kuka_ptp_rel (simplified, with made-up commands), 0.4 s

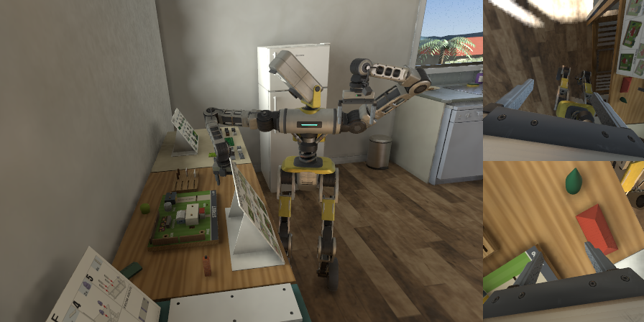R joints 61 99 -81 128 -93 82 -151, 230 -400 858, -21 -1 -98, 0 100 -1, 79. L joints 155 46 -110 110 141 -103 62, 289 182 1208, 0 0 -100, 0 -100 0, 110. Torso joints 386. Base. Camera 1501 10 1540, -89 -23 -39, -23 97 -5

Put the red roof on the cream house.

R: PTP_REL {A1 -3.07, A2 -7.15, A3 -0.53, A4 9.92, A5 -6.17, A6 3.28, A7 5.08}
